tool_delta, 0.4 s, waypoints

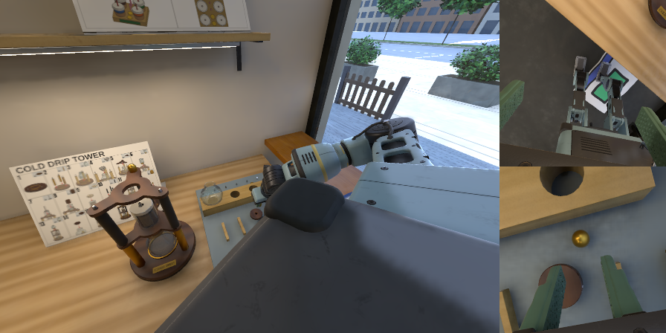R 54 567 487, -13 93 35, 94 0 34, 36. L -323 166 -24, 0 100 0, 64 0 77, 110. Base. Head -50 38. Camera 634, 0 62 79, 100 0 0

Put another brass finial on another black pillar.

R522502538 L500500500 E500500
